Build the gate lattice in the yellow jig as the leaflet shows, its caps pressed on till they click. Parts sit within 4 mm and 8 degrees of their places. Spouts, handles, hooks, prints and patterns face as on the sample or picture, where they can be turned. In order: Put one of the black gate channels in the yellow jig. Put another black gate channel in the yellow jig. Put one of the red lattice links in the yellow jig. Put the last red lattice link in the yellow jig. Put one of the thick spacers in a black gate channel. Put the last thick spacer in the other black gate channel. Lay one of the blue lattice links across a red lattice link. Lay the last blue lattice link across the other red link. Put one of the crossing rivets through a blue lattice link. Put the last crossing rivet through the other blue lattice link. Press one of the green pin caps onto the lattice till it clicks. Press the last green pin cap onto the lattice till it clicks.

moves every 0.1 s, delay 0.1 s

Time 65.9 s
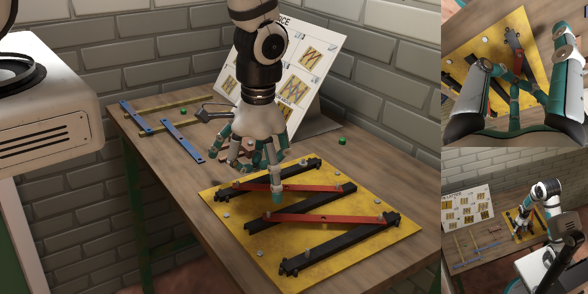C531 R516609411500600501577499563015t500485633i592470644m509512632r491513633l410471645e481452392

R520500450500495500500
R520499450500495499500
R520500450499495499500
R520503451499495500500
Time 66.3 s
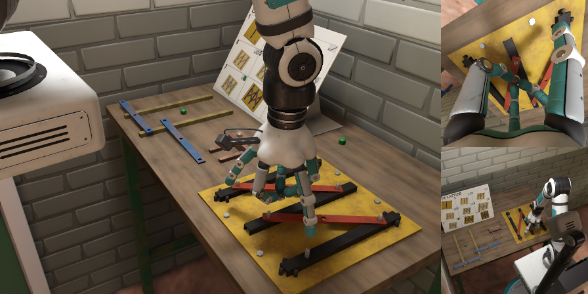C531 R526609386500600501572499570015t500485633i592470644m509512632r491513633l411471645e487453375

R518508455499496500500
R513514468499497499500
R507517482
R502511493
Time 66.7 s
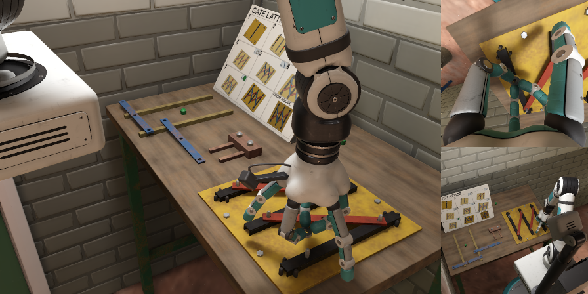C531 R533614370500600501568499574015t500485633i592470644m509512632r491513633l411471645e493458367

R499503498500500500500
R499499500
hold
hold
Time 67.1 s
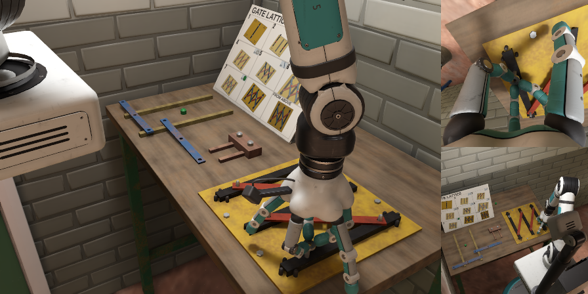C531 R533616369500600501568499574015t500485633i592470644m509512632r491513633l411471645e494459367

hold
R499499501
hold
hold
hold
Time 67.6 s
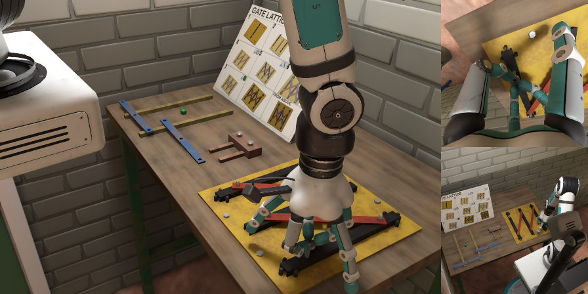C531 R533616369500600501568500574015t500485633i592470644m509512632r491513633l411471645e494459367

R499502500
R499504499499499500500
R499508499
R500510500
R499510500
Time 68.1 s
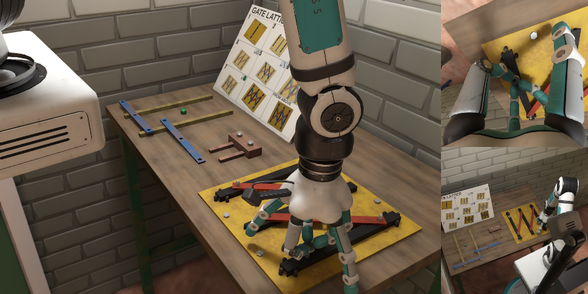C531 R533618369500600500567500574015t500485633i592470644m509512632r491513633l411471645e495461367

R499508500
R499505500
hold
hold
